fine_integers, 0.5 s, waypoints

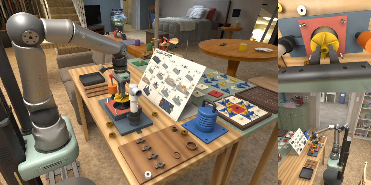R 400 -29 121, 0 0 -100, 0 100 0, 21. Base. Camera 105 -767 542, 42 78 -47, 88 -48 -1
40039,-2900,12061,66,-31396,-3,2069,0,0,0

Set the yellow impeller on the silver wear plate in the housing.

39951,-3009,11121,47,-31398,0,0,-1,6,-1
